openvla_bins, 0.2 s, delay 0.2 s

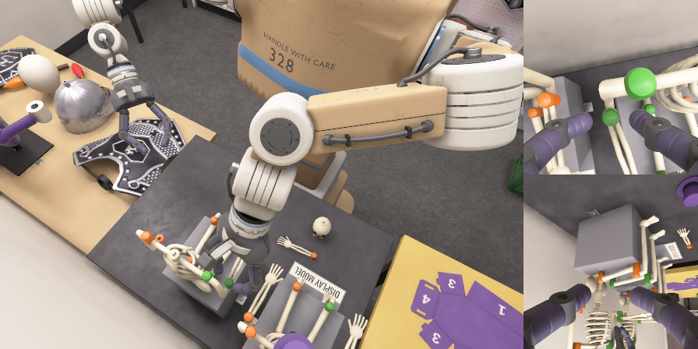R -250 -68 715, 34 92 20, 90 -38 23, 31, tips 0 -24 146, 0 23 146. L -57 177 534, -26 73 63, -76 -56 34, 29, tips 0 23 146, 0 -23 146. Base. Camera 832, 0 -51 -86

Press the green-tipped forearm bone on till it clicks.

128 128 128 128 128 128 63 128 128 128 128 128 128 128 129 129 128 128 128 43 128 128 128 128 128 128 128 128 128
